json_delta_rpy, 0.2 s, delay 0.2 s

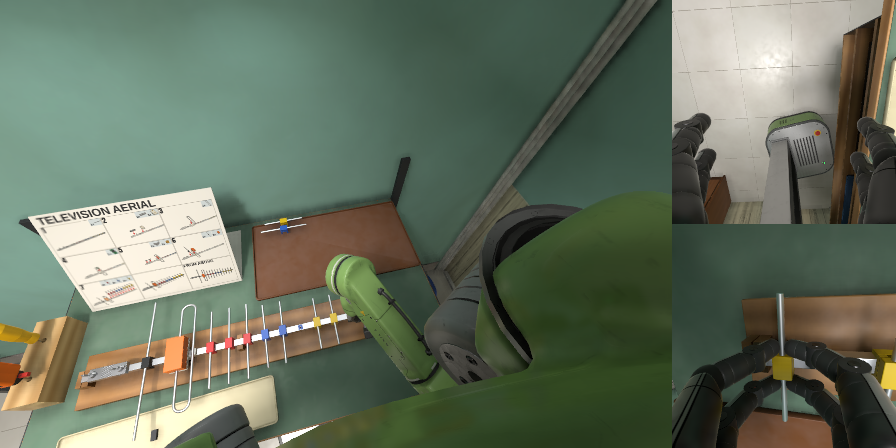R 254 -192 60, -5 -20 -98, 22 95 -21, 3, tips 19 -10 145, 18 8 145, -18 9 145, -18 -10 146. L 19 541 135, 0 0 -100, 96 -28 0, 126, tips 18 74 147, 18 -74 147, -18 -74 147, -18 74 147. Base. Head -25 55. Camera 95 -30 766, 52 -24 -82, -42 -91 0

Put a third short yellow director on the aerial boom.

{"right": {"grip": 0.10, "thumb": {"thumb_x": -0.1, "thumb_y": -4.0, "thumb_z": 0.5}, "index": {"index_x": 0.0, "index_y": 5.2, "index_z": 0.3}, "middle": {"middle_x": 0.0, "middle_y": 4.5, "middle_z": 0.6}, "ring": {"ring_x": 0.0, "ring_y": -3.9, "ring_z": 0.7}}}
